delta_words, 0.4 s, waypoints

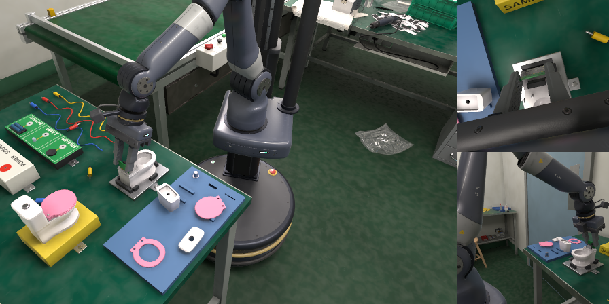R -234 616 578, -21 92 -32, -83 0 56, 33. Base. Camera 1513, 4 69 72, 100 -6 0

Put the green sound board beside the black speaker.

R up 3 away 1 close 5 B500500500
